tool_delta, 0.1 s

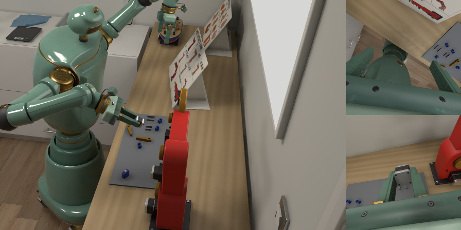R -78 853 1124, 89 46 -3, -4 0 -100, 27. L 4 786 1729, -14 99 1, 28 5 -96, 110. Base. Camera 1128, 4 59 81, 100 -6 0

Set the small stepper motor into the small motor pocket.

R522553496500517500473 L500500500 B500500500
